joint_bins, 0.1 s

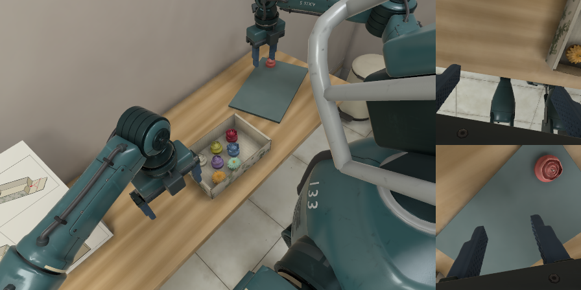R joints 96 52 -94 75 -86 92 -142, 540 -363 913, 0 1 -100, -26 -97 -1, 53. L joints 102 48 -84 124 104 -98 74, 352 162 971, 0 1 -100, -6 -100 -1, 110. Torso joints 313. Base. Camera 77 243 1477, 47 -37 -80, -70 -70 -9

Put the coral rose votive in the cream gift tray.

125 124 129 104 128 128 112 123 128 128 128 128 128 128 128 255 128 128 128 128
